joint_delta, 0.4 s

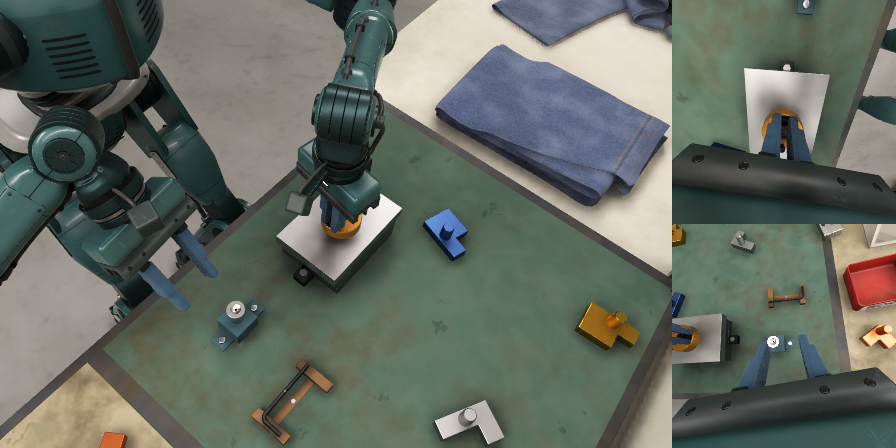R joints 60 41 -40 129 -126 108 53, 461 -176 153, 58 7 -81, 12 -99 0, 40. L joints 85 15 -75 79 82 -103 143, 507 37 94, 1 0 -100, -99 16 -1, 9. Torso joints 332. Base. Camera 739 -323 746, -29 46 -84, 78 62 7

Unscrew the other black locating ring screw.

R500500500500500500500500 L499500502501499502748515
